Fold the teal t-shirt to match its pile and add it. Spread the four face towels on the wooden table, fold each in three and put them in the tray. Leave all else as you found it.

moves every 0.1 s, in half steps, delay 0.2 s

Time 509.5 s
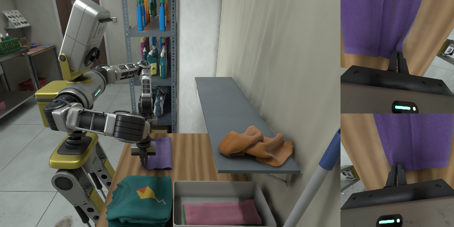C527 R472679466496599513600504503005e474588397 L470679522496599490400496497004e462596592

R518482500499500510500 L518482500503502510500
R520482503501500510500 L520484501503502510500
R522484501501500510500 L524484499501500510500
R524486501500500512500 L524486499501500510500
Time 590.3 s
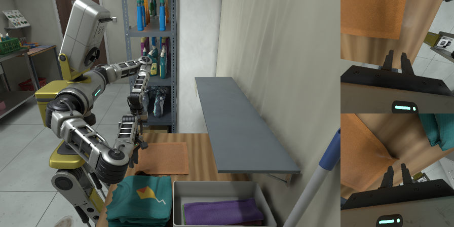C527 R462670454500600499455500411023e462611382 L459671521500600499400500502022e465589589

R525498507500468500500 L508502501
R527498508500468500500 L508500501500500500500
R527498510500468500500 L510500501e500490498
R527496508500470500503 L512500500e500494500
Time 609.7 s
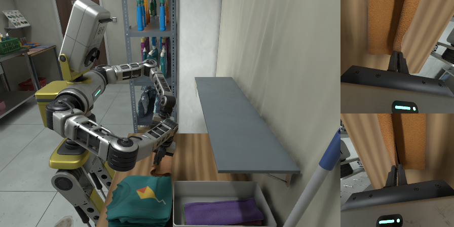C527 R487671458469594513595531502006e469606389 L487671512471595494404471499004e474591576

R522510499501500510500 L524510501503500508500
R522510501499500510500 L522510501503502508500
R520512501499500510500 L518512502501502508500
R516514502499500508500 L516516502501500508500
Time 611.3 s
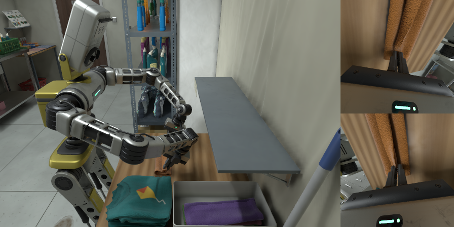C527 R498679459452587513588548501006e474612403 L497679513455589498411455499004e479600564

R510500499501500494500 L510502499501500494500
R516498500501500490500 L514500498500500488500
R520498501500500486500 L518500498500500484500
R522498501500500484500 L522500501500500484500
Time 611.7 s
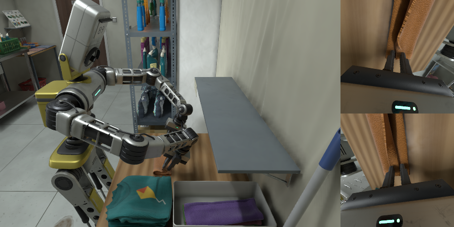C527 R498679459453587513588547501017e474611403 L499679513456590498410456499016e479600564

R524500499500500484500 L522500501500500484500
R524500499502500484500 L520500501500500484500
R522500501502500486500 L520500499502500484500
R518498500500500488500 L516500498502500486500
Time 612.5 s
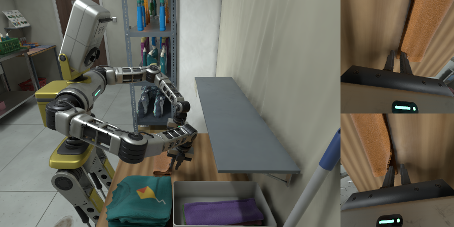C527 R507679458472595514596528501017e474609401 L507679513477597499403477499016e479597566

hold
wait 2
R508500501501500494500 L502500500500500498500
R518500500500500488500 L506500501501500496500
R525498497500500484500 L512500500501498494500
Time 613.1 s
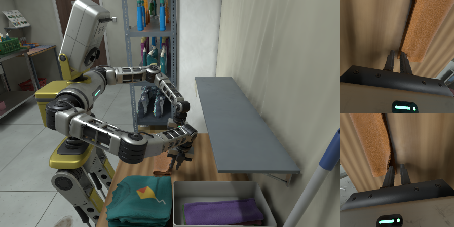C527 R507679458473595514596527501017e474609400 L507679513477597498403477499016e479597566

R525494497498502482500 L514500500501498492500
R516484498496508481500 L514498500501500492500
R506474497494516483503 L512498502499500492500
R501468496494522485500 L512498502499498490500
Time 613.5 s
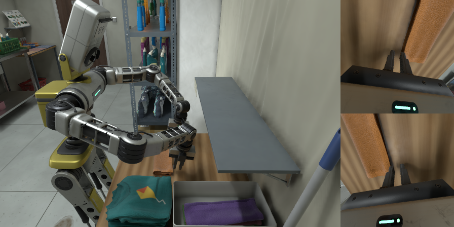C527 R512678458484598514599517501017e473607399 L509679513482598499402482498016e479596566

R499468496494524487504 L510498501499498490500
R497478496495524491500 L508496503501498490500
R494488497496526497500 L506492503499498492503
R494494497498528502500 L504486503499496492500
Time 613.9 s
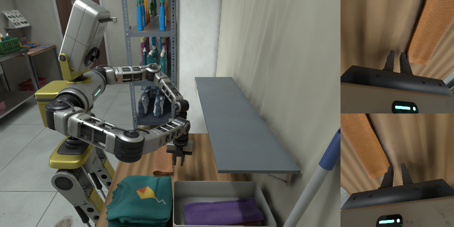C527 R513672457497599511599505486022e472603395 L512679513488599498401488497016e478595567

R494494497498528502503e500500500 L503478504499496492500e494476513
R492494497498528502500e499492496 L501472506499496492500
R490496499498526502500 L501470506499494492500
R490496499498526500500 L501474506497494494500
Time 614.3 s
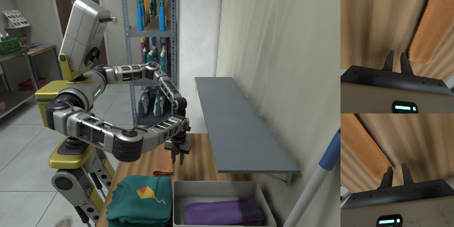C527 R512670457500600509594503466025e472602393 L513676514495600498400495495019e477592569

R490496497498528500504 L501478504497494496503
R490496497498528502500 L499480504496492497500
R490496499498528502500 L497482504496492499500
R488496498498528502500 L495482505496492499500
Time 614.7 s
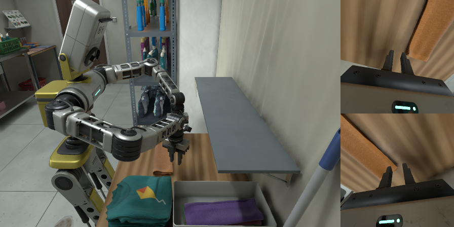C527 R509669456501600507585503447029e471600392 L513670515500600496400500490022e476588573

R488496498498526502504 L491482505496492499500
R486498498498526502500 L489484505494492499500
R486498500496528501500 L489486507494492499504
R484498500496528501500 L487486508496492499500
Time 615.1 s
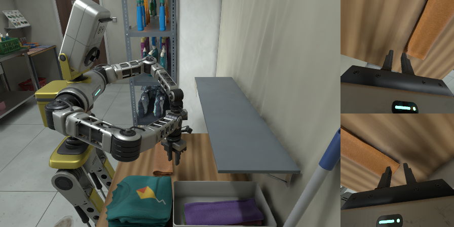C527 R507668456501600505572503431033e471600392 L512666516501600493401500484022e473587577

R484498500498526500503 L485484506496492499503
R484500498498526500500 L483486506496492499500
R484500500498528502500 L481488508496492499500
R482500500498528502500 L481490510494492499500
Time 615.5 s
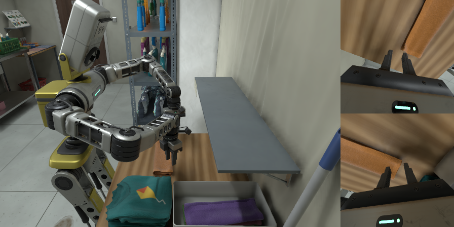C527 R504667456501600503556502417036e471600391 L509663518503599489402500478027e470585581

R482498500498526502503 L481490510494492499500
R484498500498524502500 L479490507496492499503
R486500502498522500500 L481492506498492500500
R488502500498518500500 L485496504498494500500
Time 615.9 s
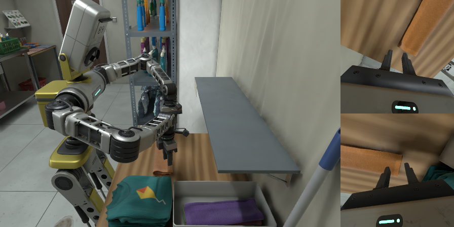C527 R500667456501600501538500408039e470600390 L505660520504599485404500472027e467584586

R490500499500514502500 L489498505498496500500
R494500499500508502500 L494500503
hold
hold
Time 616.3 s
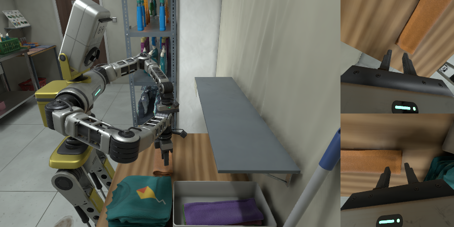C527 R497667456500600500525500403039e470600390 L502659521505599484405500468030e464584589

hold
R498502500502504498500
R494508501506510499500
R490516501510516501500
R490524503514520502500e486514482
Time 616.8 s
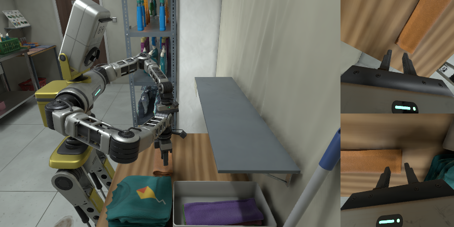C527 R497668456500600500523500403039e470600390 L501659521505599484405500468030e464584589

R492530503514522502500e486514482
R494534503514522502500 Le500492498
R496538501512520502500
R498538502508514501500
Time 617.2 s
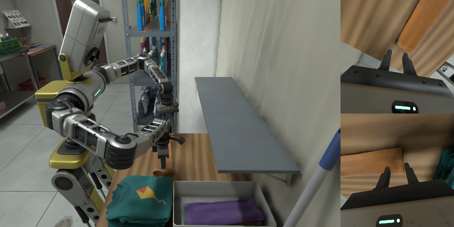C527 R495671456500600508511508401039e467603386 L501659521505599484405500468030e464584589

R500534500
R500526500
R500520500
R500516500
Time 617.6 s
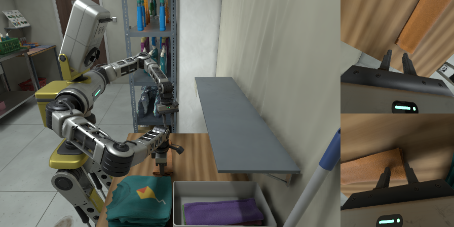C527 R494679457500599515498515401039e465608385 L501659521505599484405500468030e464583589

hold
R500508500500500500500
hold
hold
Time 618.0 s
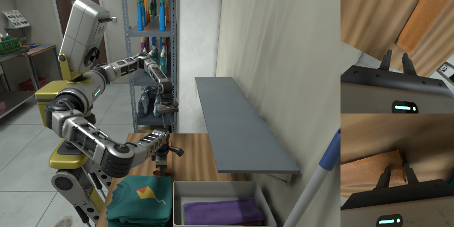C527 R494683457501599515498515401039e465609385 L501659521505599484405500468030e464583589

R500508502500500500495
R499508504500500500490
R499508504
R499506504500500500495
R499506506
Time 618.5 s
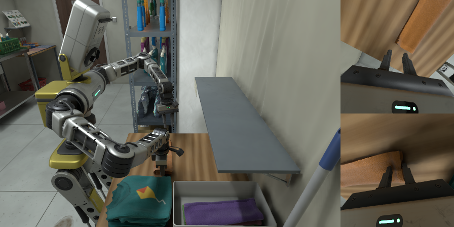C527 R494683457501599515498515401029e465609385 L501659521505599484405500468030e464583589

R497506506500500502494
R497506506
R499506506500500500494
R499506506
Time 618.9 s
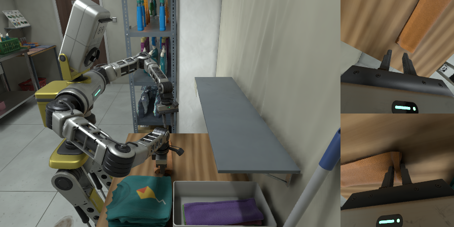C527 R494683458501599515498515401019e465610386 L501659521505599484405500468030e464583589

R497508506500500502492
R497508508500500502492
R497508508500498502494
R497508506500498500494
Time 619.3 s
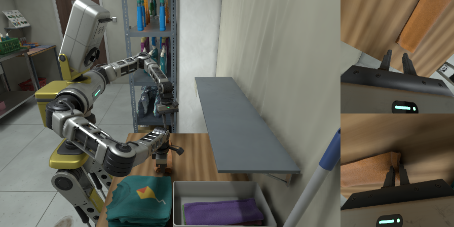C527 R495682459501599515497515401013e466610387 L501659521505599484405500468030e464583589

R497508504500500500494
hold
hold
R498500502
R497492504
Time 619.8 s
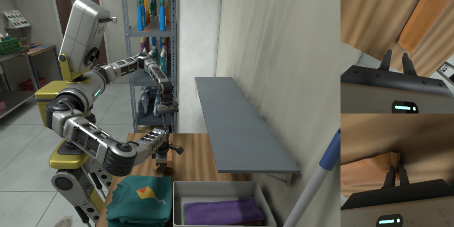C527 R495682460501599515498515401012e466610387 L501659521505599484405500468030e464583589

R499484504
R499474504
R499466504
R501462506
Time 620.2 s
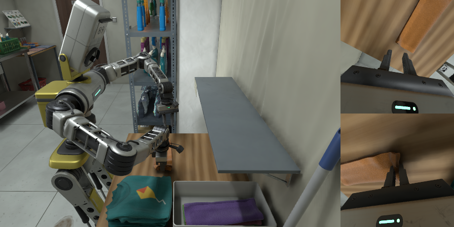C527 R494680460501599515498515401011e467609387 L501659521505599484405500468030e464583589

R501460506496498501500
R501460506494498501500 L500500500
R501462506492498499500
R499462504490498501500
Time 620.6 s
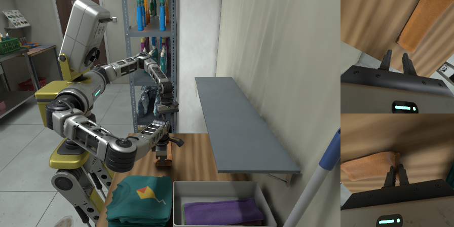C527 R494672461500599514498514401011e468605388 L501659521505599484405500468030e464583589

R499462506490498501500
R499462508490498501500
R499466508490498501500
R499470508490498501500
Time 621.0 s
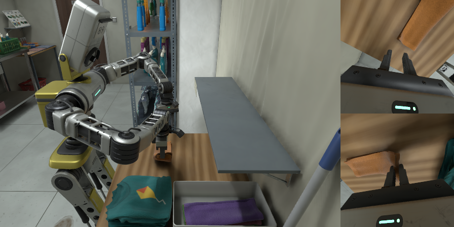C527 R495664463500600507499507400011e470601391 L501659521505599484405500468030e464583589

R499476506492498499500e510478517
R499482504494498499500e507480511
R500492502
R500498500
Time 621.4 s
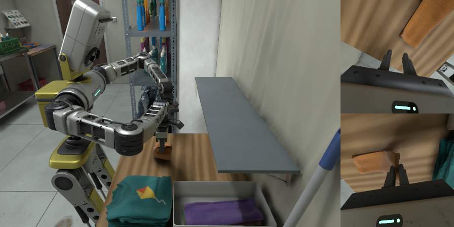C527 R494657464500600501501501400011e473596395 L501659521505599484405500468030e464583589

hold
hold
hold
hold
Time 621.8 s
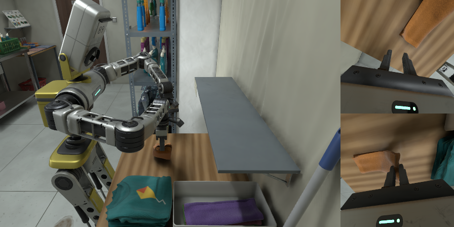C527 R494656464500600500501500400011e473595396 L501659521505599484405500468030e464583589

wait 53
R500490500 L500498502498500500500
R500480500 L499494504496502497500
R500470500500498500500 L497490504492502497500
R500462498 L497488504492502497500
R501454496498496500500 L497488506492502499500
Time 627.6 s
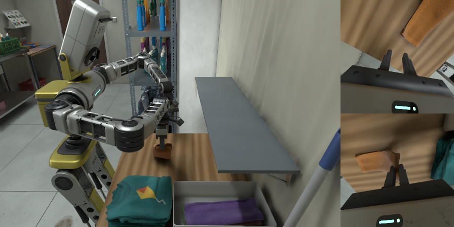C527 R494655464500600500501500400011e473594396 L501659521505598483405500468030e463583590

R499452494 L497486508490504499500
R499452494500496500500 L495486507488504496500
R499450494 L495486505490504497500
R501450494500494500500 L497486506490504497500
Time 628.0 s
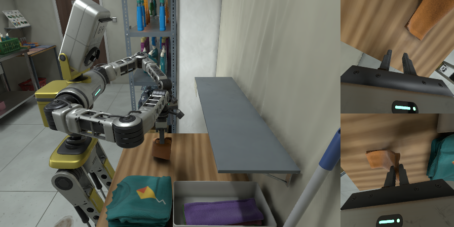C527 R494645464501600499503499400011e473589395 L501656522507597476405499470030e459584594

R501450492500490500500 L497486506490502497503
R499450490500486502500 L497488508490502499500
R500448488498486500500 L497486506490504499500
R500450486498486500500 L497488506490504497500
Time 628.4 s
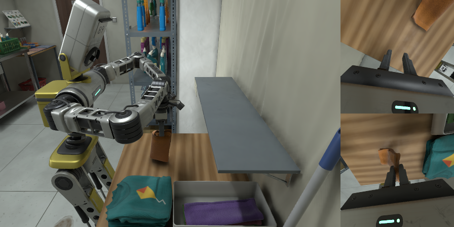C527 R494635463501600500507500400011e472585394 L500653524509595469404500472031e454585598

R500450486500484500500 L496488503490504497500
R498450484500484502500 L496486503490502499500
R498450484500486500500 L497486504490502499500
R500454482500486500500 L497488504490504497500
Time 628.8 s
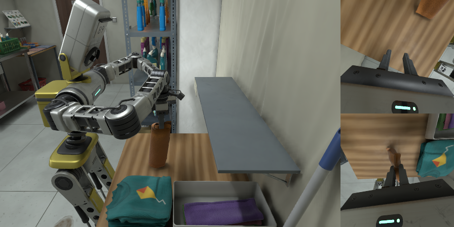C527 R494623459500600499518499402011e470580392 L499650525510592461403500475033e450586602

R500458482500486500500e485468490 L497488504488504496500
R500462482500484500500e481460489 L497488504488504496500
R500462482500484500500e481462491 L498488502490504499500
R503464480500484502500e483472492 L498488500490502499500
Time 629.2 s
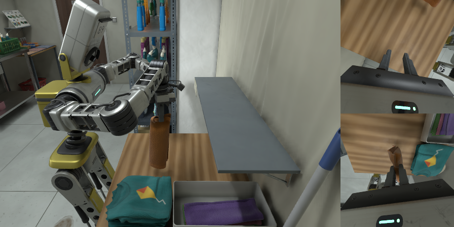C527 R494614456500600499527499404011e468575391 L499647526510589455403500477033e446587604

R503464478500482500500e483474492 L498488500490502497503
R505464478500482500500e481470491 L496488499490504497500
R505464476500482500500e481470491 L496488499490504497500
R507468475500482500500e485480492 L498490500490502499500
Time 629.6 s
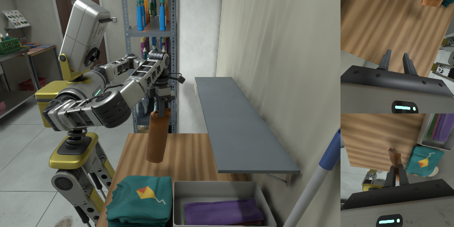C527 R494605451500600500540500408010e464568388 L498644526511584447402500480036e442588606

R509470475500482500500e485482492 L498490498490502499500
R507474475500482500500e483480494 L498490498490504499500
R507478475500482500500e481478493 L498488498490504501500
R507484475500482500500 L498488498490504501500
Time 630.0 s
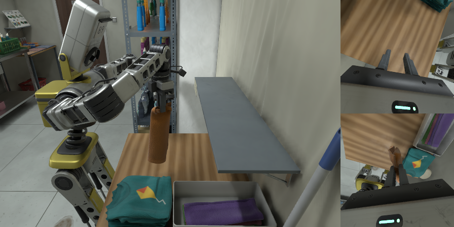C527 R496598446500600500552500414010e460563387 L498642526511580441402500482036e440589608

R509488475498482500500 L498490498488502498500
R509492475498484498500 L498490498488502498500
R509492477499484496500e485494488 L496488499490504499500
R509494475497484494500e481490487 L498488500490504499500
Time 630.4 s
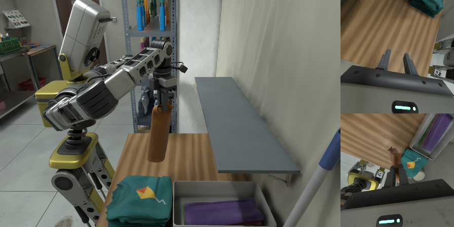C527 R498594440500600499563499422010e457560385 L497640525510575434401499484036e438590608

R509494475497482494500e483492488 L498490498490502499500
R509496477497482494500 L498490498490502501500
R509494477497484494500 L496490497490504501500
R509496475499484494500 L496490497490504499500
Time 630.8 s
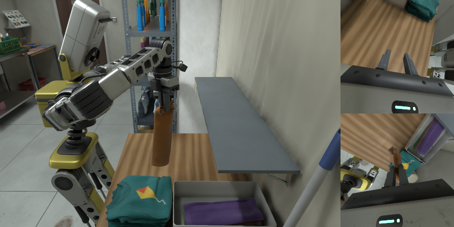C527 R499592435504600498571496430010e454559382 L497637525509569428401499487036e436591609

R509496475499484494500 L498490498490502499500
R509496477497484494500 L498490498490502499500
R511496477497484496500 L498490498488504498500
R511496475497482496500 L498490498488504498500
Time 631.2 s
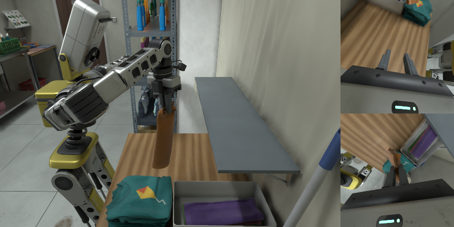C527 R501591430509600498579491439010e452560379 L496635524507564423401498489036e435592610

R511496475497482494500 L498490498490502499503
R509496475499484494500 L498490498490502499500
R511498475499484494500 L498490498490504499500
R511498475497484494500 L498490498490504501500
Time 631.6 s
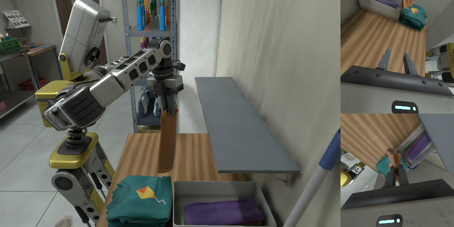C527 R504591425514599497585486450010e450562377 L496633524506557418400499492037e434593610

R512498473497484496500 L498490498490504501500
R512498473497484496500 L496490497490504499500
R514498474499484494500 L497492496490502499500
R514498474499482494500 L499492496490502499500
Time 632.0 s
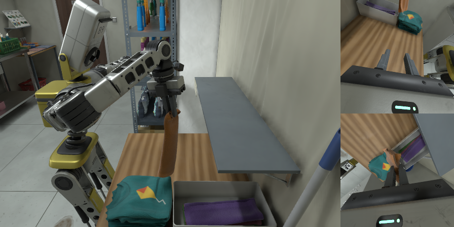C527 R506590419518598497590482460010e448563374 L495630523504551414400498494039e433593610

R514498474497482494500 L498490498488502498500
R514498474497484494500 L498492498488504498500
R514498474497484494500 L498492498490504501500
R516500472497484494500 L499490496490504501500
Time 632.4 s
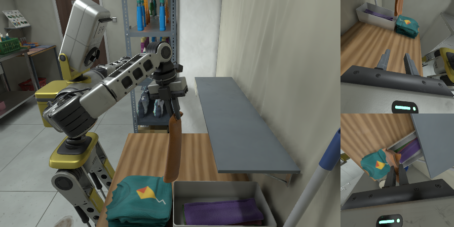C527 R509590413523597498593477472010e446566371 L495628523503544410400499496039e433594610

R518502470495484493500 L499492496490502499500
R518504468495484493500 L499492496490502499500
R518506468495484493500 L498492498490502499500
R520508470495486493500 L499494496490504499500
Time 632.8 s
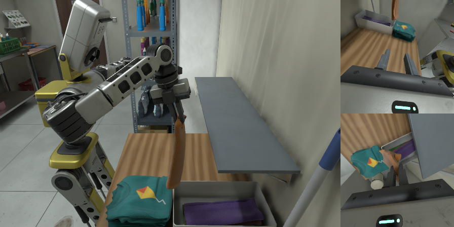C527 R513590407528596499595472484009e444568369 L494627522501537407400499499039e433595610

R520508472497488494500 L499494496492504499500
R515508478497490494500 L498494498494502499500
R510506483497492496500 L498496498494502499500
R505502493
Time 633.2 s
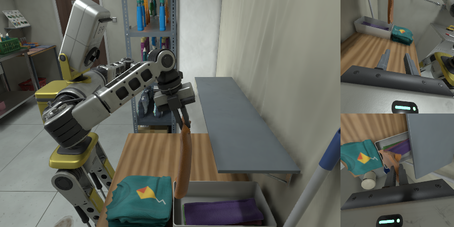C527 R517591400532595499594468495009e443570367 L494625521499530405400500501039e434596610

hold
hold
hold
hold
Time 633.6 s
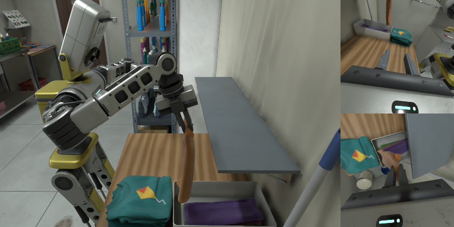C527 R518592398534594499594466498009e442571367 L494625521498527404400500502039e434596610

hold
R500498502
hold
hold
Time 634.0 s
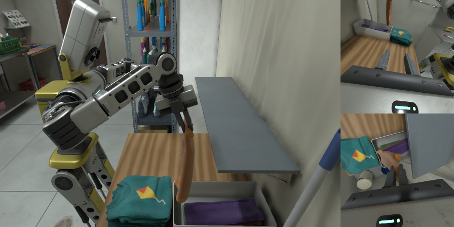C527 R518592398534594499594466498009e442571367 L494625521498528404400500502039e434596610

hold
hold
hold
hold
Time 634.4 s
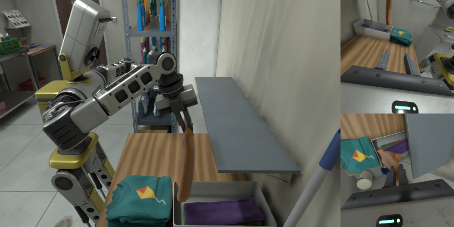C527 R518592398534594499594466498009e442571367 L494625521498528404400500502039e434596610

hold
hold
hold
hold
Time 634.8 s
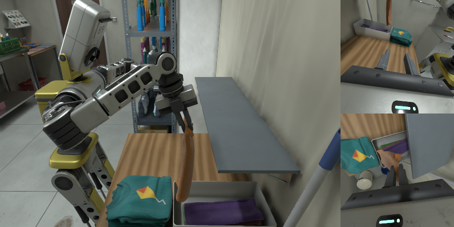C527 R518592398534594499594466498009e442571367 L494625521498528404400500502039e434596610

hold
hold
R502506498500498498500
R505514495501498494500e489502492
R507520493499500492500
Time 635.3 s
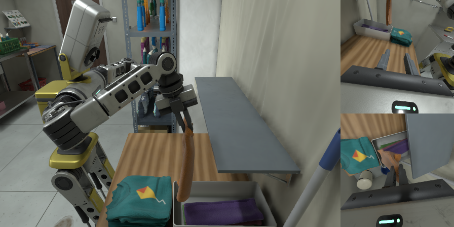C527 R518592398534594499594466498009e442571367 L494625521498528404400500502039e434596610

R505524495499500490500
R501530496499500490500
R496534497500500488500
R494534497500500486495
